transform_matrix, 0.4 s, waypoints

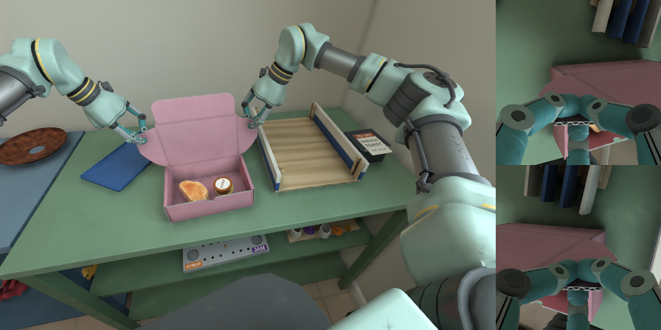R 610 -279 199, 22 38 -90, -62 -65 -43, 0, tips 0 -7 146, 6 2 146, -9 5 147. L 665 29 200, 9 -44 -90, 36 -82 44, 0, tips 0 7 146, 6 -2 145, -9 -5 147. Base. Head -25 43. Camera 104 -36 543, 67 -30 -68, -42 -91 0
right matrix: 0.752 -0.621 0.222 0.610 -0.653 -0.653 0.385 -0.279 -0.094 -0.434 -0.896 0.199; gripper: 0.000; thumb: 0.000 -0.007 0.146; index: 0.006 0.002 0.146; middle: -0.009 0.005 0.147
left matrix: 0.928 0.362 0.085 0.665 0.361 -0.824 -0.436 0.029 -0.087 0.436 -0.896 0.200; gripper: 0.000; thumb: 0.000 0.007 0.146; index: 0.006 -0.002 0.145; middle: -0.009 -0.005 0.147
base: 0.000 0.000 0.000
head: -0.428 0.744

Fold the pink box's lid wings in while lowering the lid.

right matrix: 0.592 -0.779 0.207 0.599 -0.775 -0.479 0.412 -0.275 -0.222 -0.404 -0.887 0.198; gripper: 0.012; thumb: 0.000 0.008 0.136; index: -0.015 -0.008 0.130; middle: 0.015 -0.008 0.130
left matrix: 0.819 0.570 0.059 0.654 0.531 -0.715 -0.455 0.028 -0.217 0.404 -0.888 0.199; gripper: 0.011; thumb: 0.000 -0.008 0.137; index: -0.013 0.008 0.131; middle: 0.014 0.008 0.131
